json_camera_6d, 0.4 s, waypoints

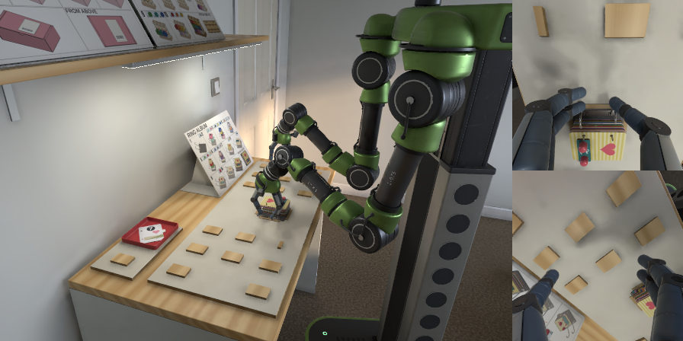R 105 -38 1500, -2 92 40, 60 33 -73, 114, tips 0 -66 146, 12 65 147, -12 65 147. L 39 149 1235, -1 92 40, -91 -17 38, 33, tips 0 25 146, 12 -24 146, -12 -24 147. Base. Camera 1515, 1 -92 -40
{"right": {"position": [0.105, -0.038, 1.500], "rotation": [0.803, -0.226, 0.551, 0.596, 0.330, -0.732], "gripper": 0.114, "thumb": [0.000, -0.066, 0.146], "index": [0.012, 0.065, 0.147], "middle": [-0.012, 0.065, 0.147]}, "left": {"position": [0.039, 0.149, 1.235], "rotation": [-0.420, 0.355, -0.835, -0.908, -0.174, 0.382], "gripper": 0.033, "thumb": [0.000, 0.025, 0.146], "index": [0.012, -0.024, 0.146], "middle": [-0.012, -0.024, 0.147]}, "base": [0.000, 0.000, 0.000]}

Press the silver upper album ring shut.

{"right": {"position": [0.105, -0.038, 1.500], "rotation": [0.803, -0.225, 0.552, 0.596, 0.330, -0.732], "gripper": 0.114, "thumb": [0.000, -0.067, 0.146], "index": [0.012, 0.066, 0.147], "middle": [-0.012, 0.066, 0.147]}, "left": {"position": [0.047, 0.138, 1.258], "rotation": [-0.532, 0.330, -0.780, -0.847, -0.221, 0.484], "gripper": 0.033, "thumb": [0.000, 0.026, 0.146], "index": [0.012, -0.024, 0.146], "middle": [-0.012, -0.025, 0.147]}, "base": [0.000, 0.000, 0.000]}
